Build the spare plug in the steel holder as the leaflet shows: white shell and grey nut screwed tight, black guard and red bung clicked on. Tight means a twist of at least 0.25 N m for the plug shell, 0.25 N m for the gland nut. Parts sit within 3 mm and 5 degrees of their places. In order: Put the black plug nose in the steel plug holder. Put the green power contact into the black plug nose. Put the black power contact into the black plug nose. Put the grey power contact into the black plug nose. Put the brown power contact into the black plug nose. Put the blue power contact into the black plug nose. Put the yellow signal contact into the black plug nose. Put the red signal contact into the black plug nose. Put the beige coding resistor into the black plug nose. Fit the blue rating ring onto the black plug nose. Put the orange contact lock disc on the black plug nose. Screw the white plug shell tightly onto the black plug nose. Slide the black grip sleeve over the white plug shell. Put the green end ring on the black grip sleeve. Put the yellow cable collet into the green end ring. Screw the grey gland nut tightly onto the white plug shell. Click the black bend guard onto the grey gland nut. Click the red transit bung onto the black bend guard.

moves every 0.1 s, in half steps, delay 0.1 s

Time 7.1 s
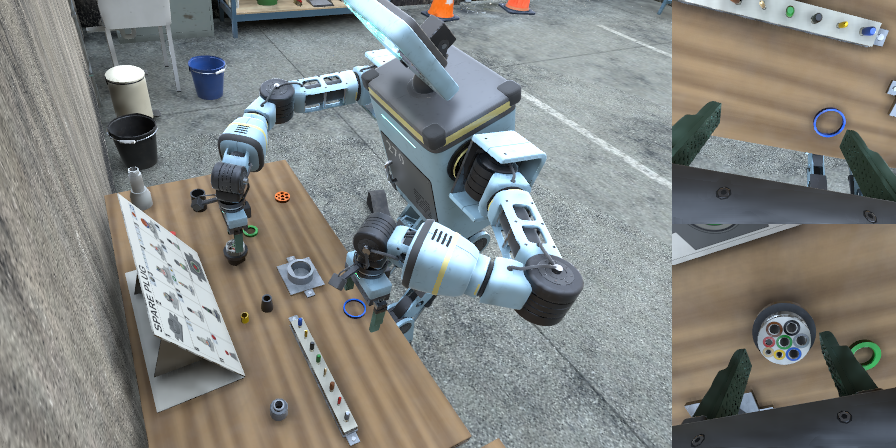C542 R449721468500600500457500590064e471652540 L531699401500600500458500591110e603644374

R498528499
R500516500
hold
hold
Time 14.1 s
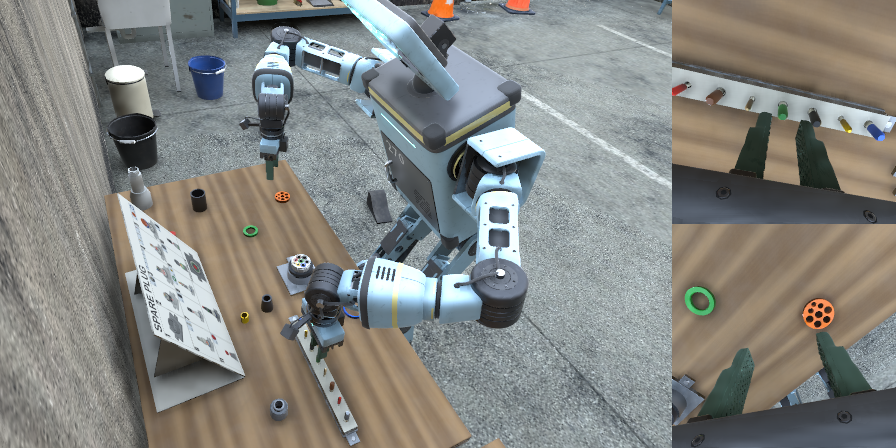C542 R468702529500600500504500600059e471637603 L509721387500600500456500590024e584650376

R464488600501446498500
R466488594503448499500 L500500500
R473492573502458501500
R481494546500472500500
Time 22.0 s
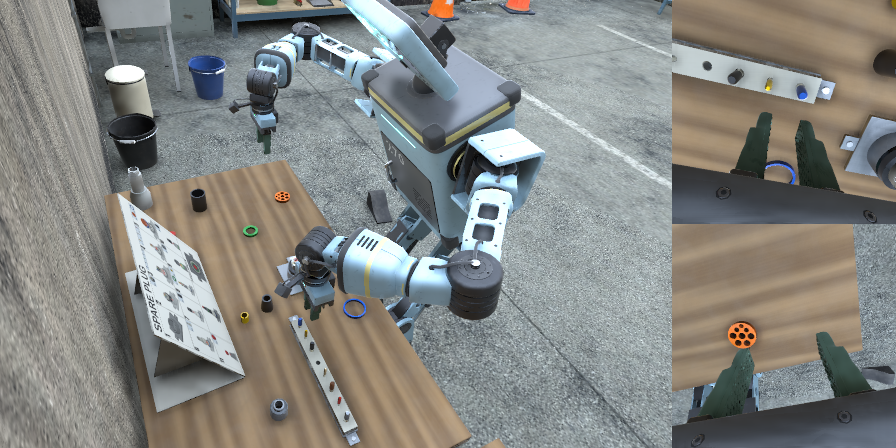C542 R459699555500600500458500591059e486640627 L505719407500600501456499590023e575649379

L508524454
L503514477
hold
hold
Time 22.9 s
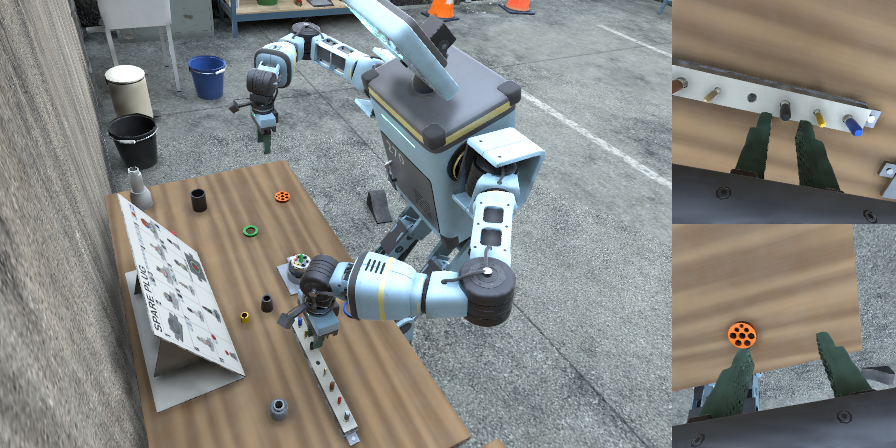C542 R459699555500600500458500591059e486640627 L507725395500600500456500590021e579651377

L500518500
L499512502500500500497
hold
hold
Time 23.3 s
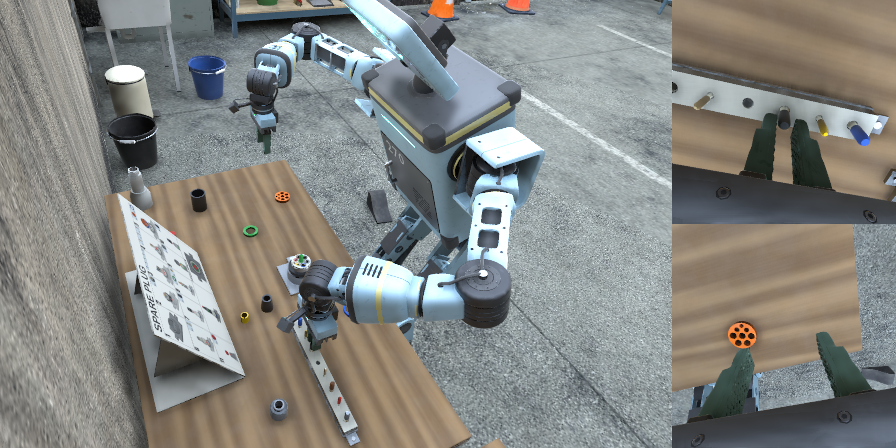C542 R459699555500600500458500591059e486640627 L507729396500600500456500590015e579653378

L500498500500500500497
L500498500500500500497
L500500500500500500497
hold
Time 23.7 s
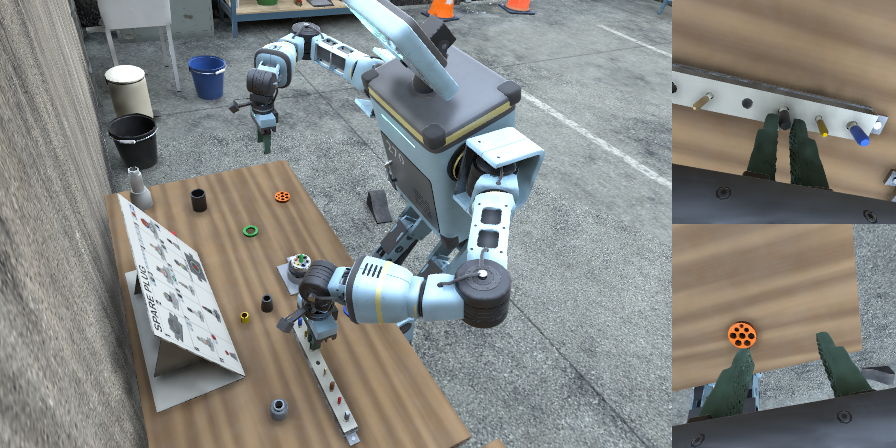C542 R459699555500600500458500591059e486640627 L507729396500600500456500590012e579653378

L502500501500500500497
hold
L500500500
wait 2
L500476500
L500450504
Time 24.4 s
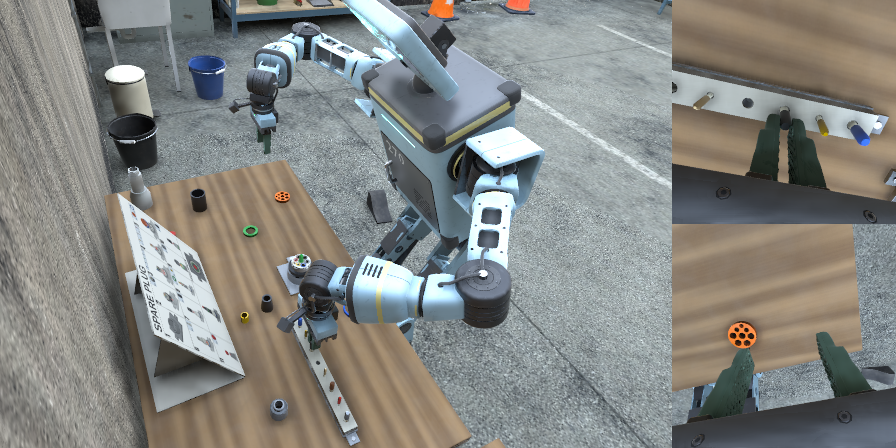C542 R459699555500600500458500591059e486640627 L507729396500600500456500590009e579653378

L497434525
L493434549
L490444574e474474507
L488458588e461476512
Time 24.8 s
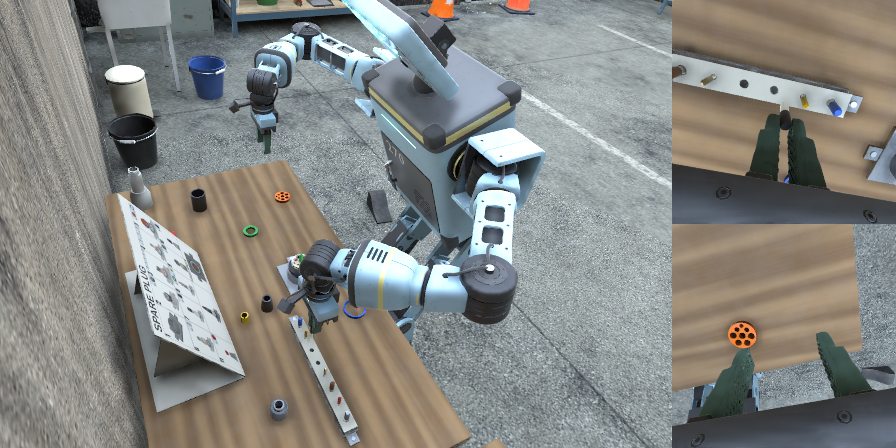C542 R459699555500600500458500591059e486640627 L506716401500600500456500590009e578648378

L488470594e452484517
L486474598e449488520
L487480601e445492523
L487484601e441494528
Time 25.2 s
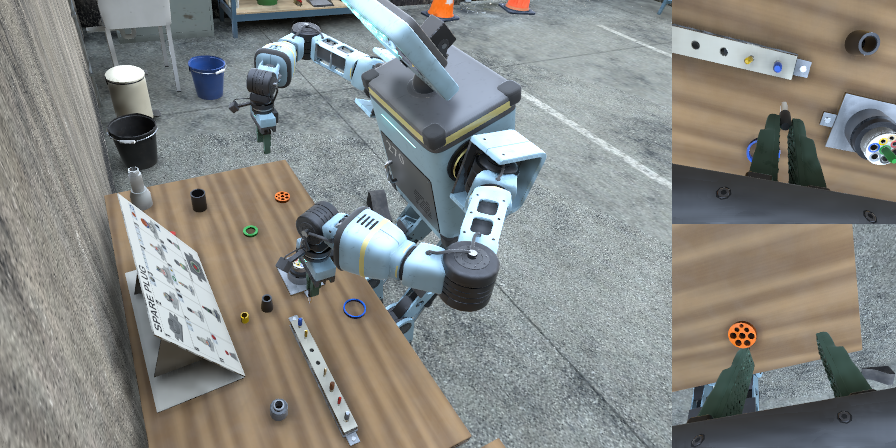C542 R459699555500600500458500591059e486640627 L503708421500600500456500590009e569644381

L486488600e436494535
L486492598e433494542
L486496598e435498545
L489500592e437500548
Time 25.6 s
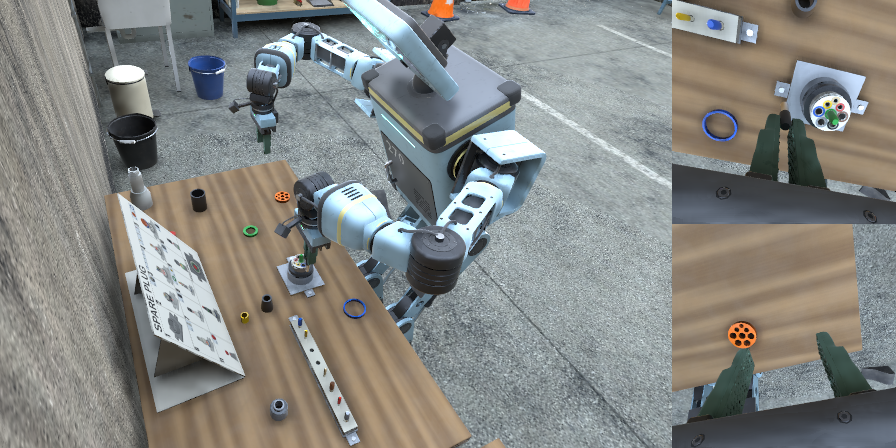C542 R459699555500600500458500591059e486640627 L501706443500600500456501590009e555643389

L491506570
L494508543
L497508518
hold
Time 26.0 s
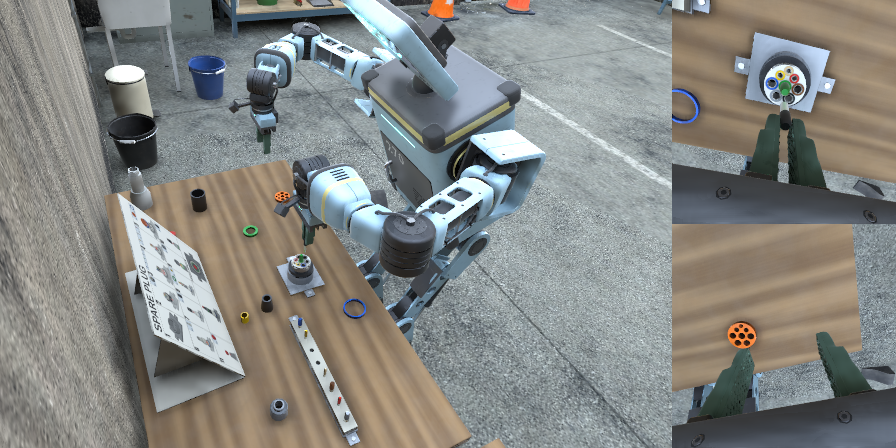C542 R459699555500600500458500591059e486640627 L499706459500600500456500590009e544643397

hold
hold
L502514501
L501530503
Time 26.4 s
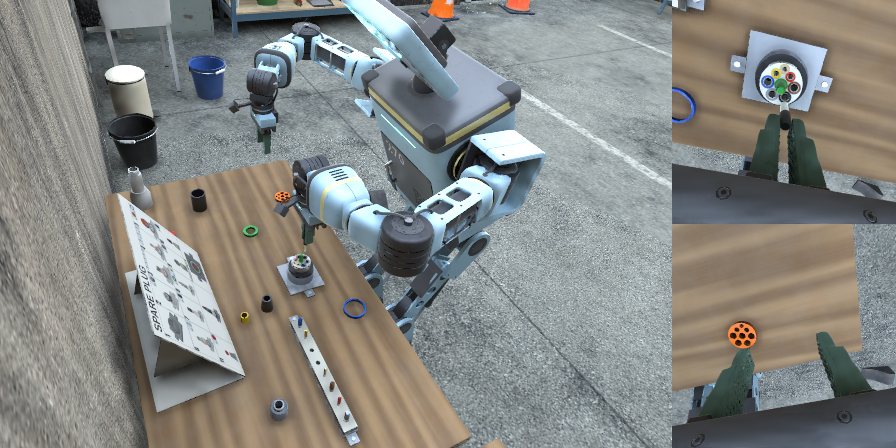C542 R459699555500600500458500591059e486640627 L499707459500600500456500590009e544644398

L501534503
L500530500
L500528500
L502528501
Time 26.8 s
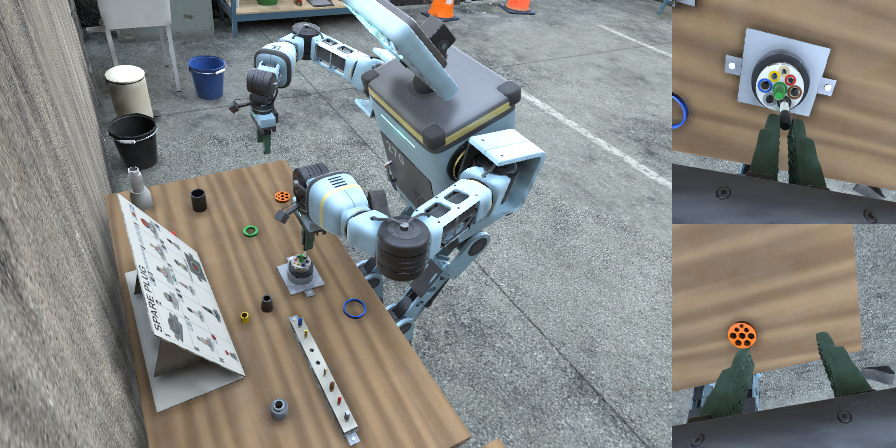C542 R459699555500600500458500591059e486640627 L499713460500600500456500590009e544647398

L500526500
L500524500
L500516500
hold
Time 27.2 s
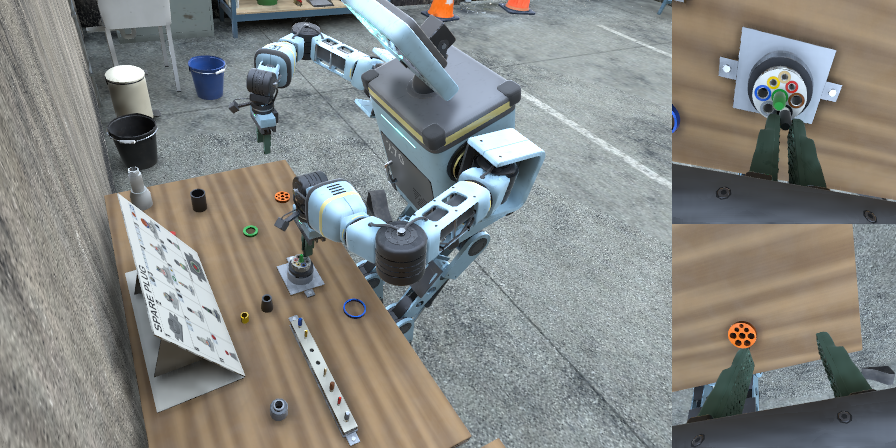C542 R459699555500600500458500591059e486640627 L499719460500600500456500590009e543651398

hold
L500502500500500500505
hold
hold
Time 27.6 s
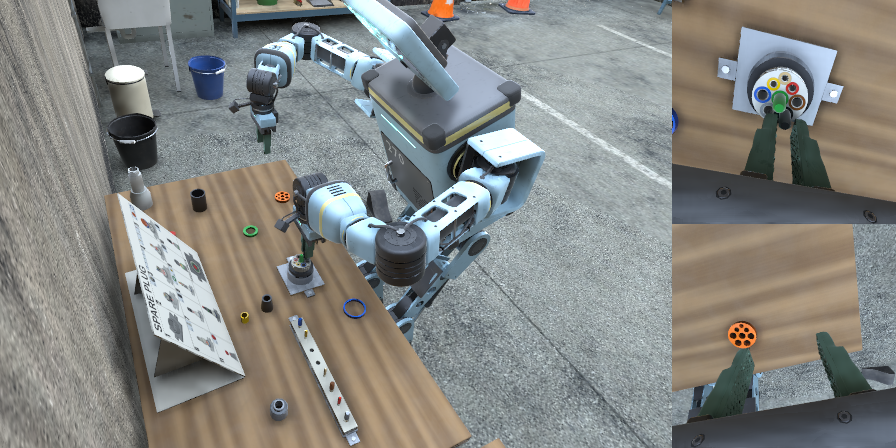C542 R459699555500600500458500591059e486640627 L499720460500600500456500590014e543651398

hold
hold
hold
L500480500
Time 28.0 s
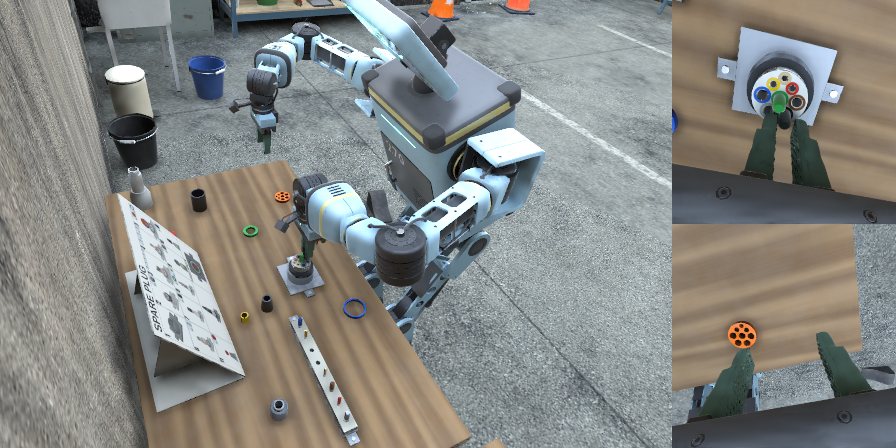C542 R459699555500600500458500591059e486640627 L499720460500600500456500590014e543651398

L502462494e505472493
L510462465500508500500
L519474432500516500503
L524486408500520500500
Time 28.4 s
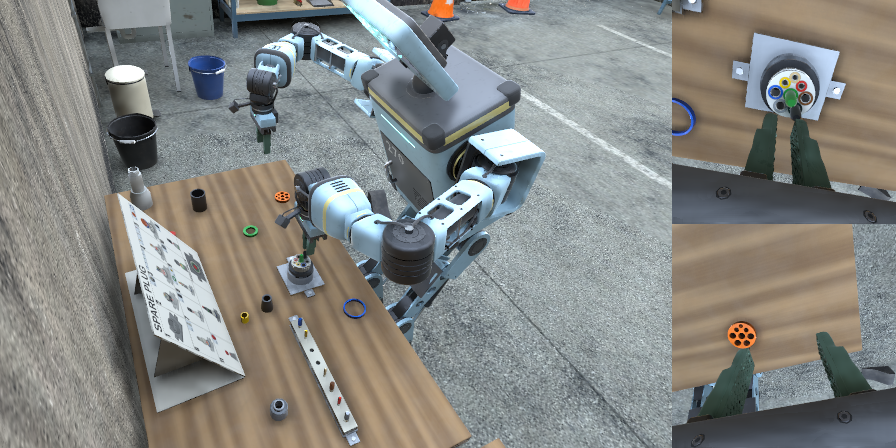C542 R458699555500600499458500591059e486640627 L500713455500600500460500592014e546647396

L528494399500522500500
L529502395500522500500e582494451
L529506395500522500500e582494458
L528506393498522499500e579498465
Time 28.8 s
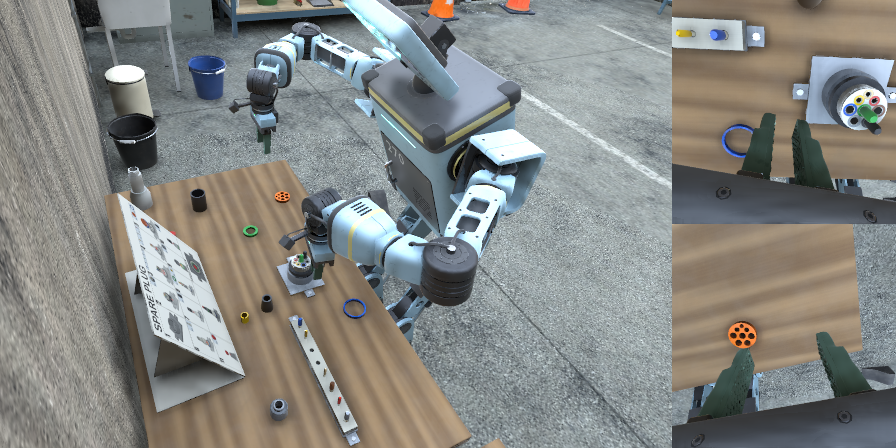C542 R459699555500600499458500591059e486640627 L506712432499600500476499597017e562646384

L528508393498522499500e577502470
L527508395500522500503e572502477
L529512395501522498500e568504482
L529512395498522499500e566502486
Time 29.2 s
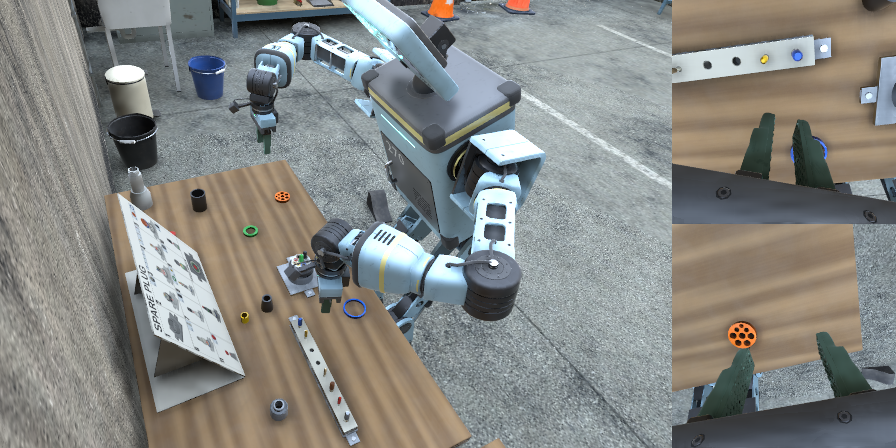C542 R459699555500600500458500591059e486640627 L512714409500600501492499600020e580646377

L529514395498522499500e556504490
L527514395498522499500e551504492
L527514395500522500500e543502496
L527514395500524500500
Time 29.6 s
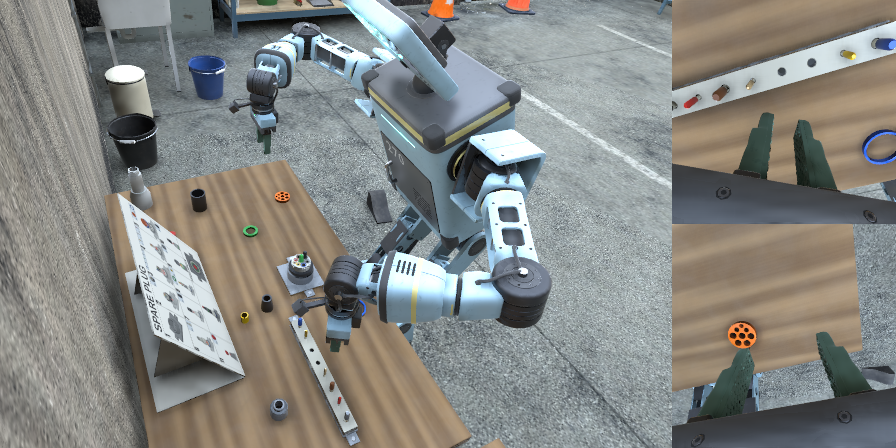C542 R459699555500600500458500591059e486640627 L519717386500600500509500600020e592647375

L529518395498524499504
L528522397498522499500
L524520404499520502500
L519520426500516500500
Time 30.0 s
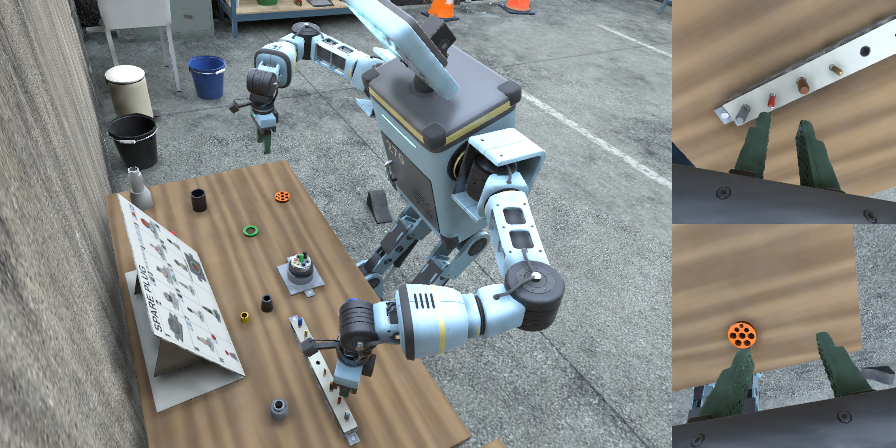C542 R459699555500600500458500591059e486640627 L525721363500600500525500597024e598648374

L513516451498512499500
L506510479
hold
hold
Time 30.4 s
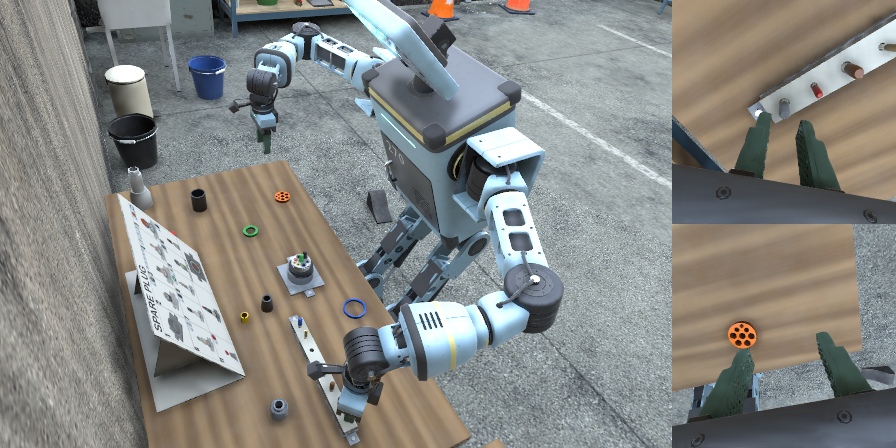C542 R459699555500600500458500591059e486640627 L527724354500600500532500595024e599650374

hold
L498508499500500500497
L500518500500500500497
L500522500500500500497
L501520498
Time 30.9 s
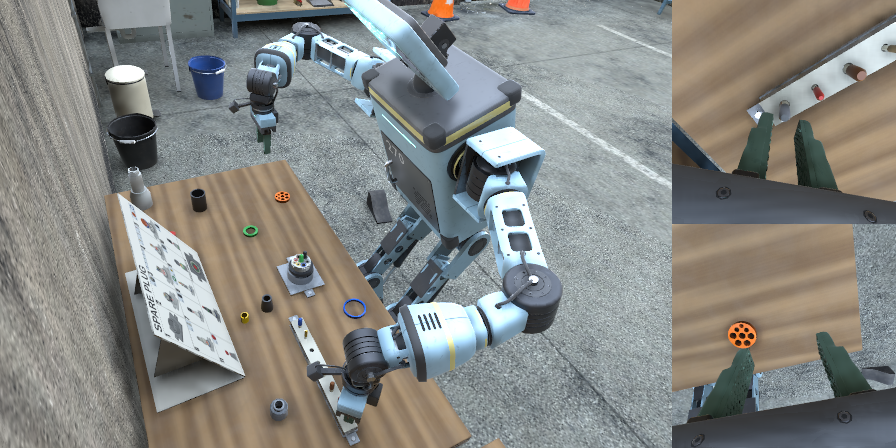C542 R459699555500600500458500591059e486639627 L527726354500600500532500595021e599650374

L500510500500500500497
hold
L500500500500500500497
hold
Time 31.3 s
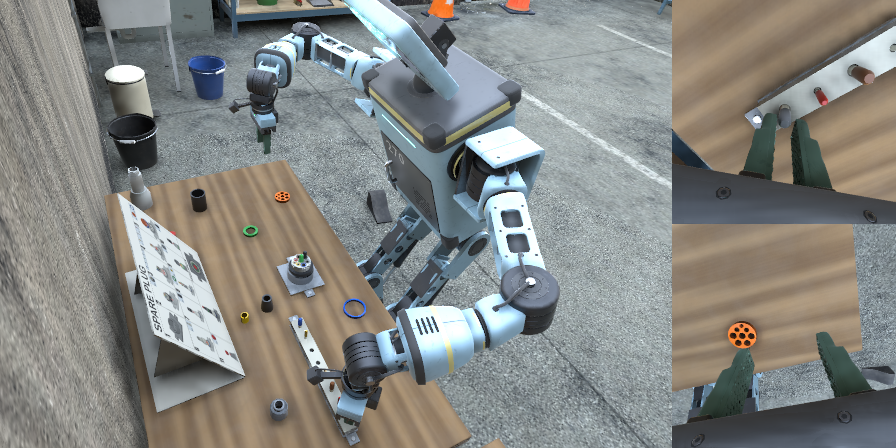C542 R459699555500600500458500591059e486639627 L527729354500600500532500595015e598651374

L500500500500500500497
hold
L500500500500500500497
hold
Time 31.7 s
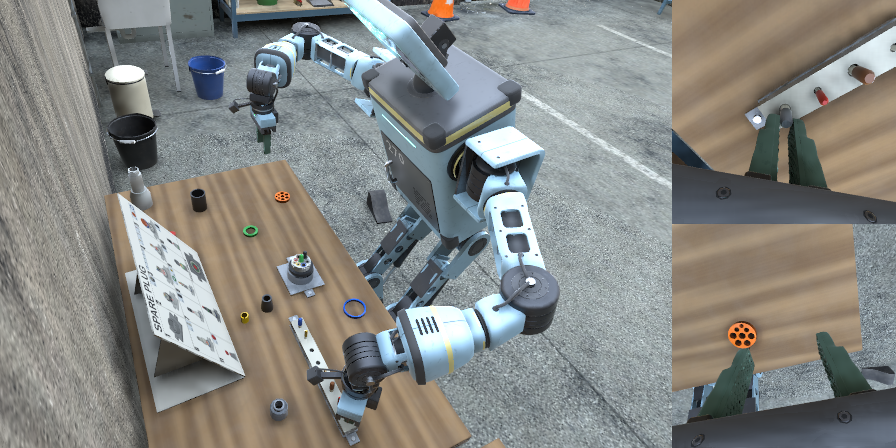C542 R459699555500600500458500591059e486639627 L527729354500600500532500595010e598651374

hold
hold
L500476500
L500450506e513478499
L504446534e522476498
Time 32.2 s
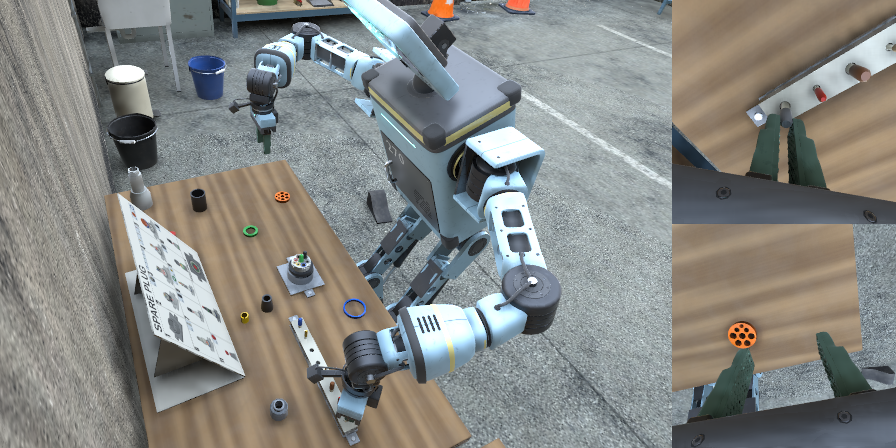C542 R459699555500600500458500591059e486640627 L527725354500600500532500595009e598651374

L506456565e526484500
L503466588e522488500
L497472598
L490480604
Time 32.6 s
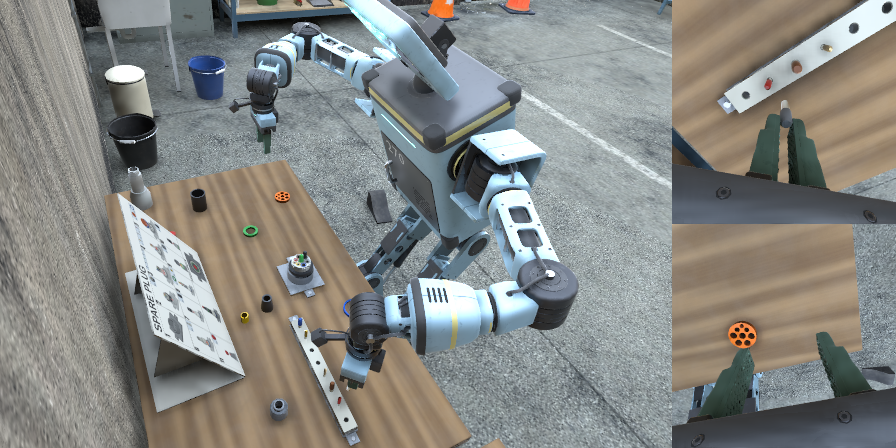C542 R459699555500600500458500591059e486640627 L528716369500600500532500595009e603647374

L484478604
L478482603
L472484601e452492502
L468486601e445490504
